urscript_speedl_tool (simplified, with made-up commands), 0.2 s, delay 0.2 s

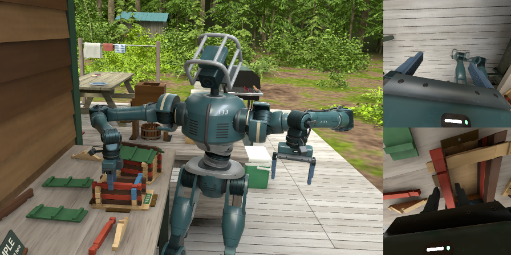R -304 624 1226, 0 100 0, 3 0 100, 37. L 364 484 1048, 0 100 0, -96 0 28, 110. Base. Camera 722, 1 29 96, 100 -4 0

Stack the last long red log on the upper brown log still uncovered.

right: speedl(in_tool([0.000, -0.010, -0.104, 0.00, 0.00, 0.00]), a=5)
right: rq_move(168)
left: speedl(in_tool([0.000, 0.000, 0.000, 0.00, 0.00, 0.00]), a=5)
left: rq_move(0)
set_base([0.000, 0.000, 0.00])
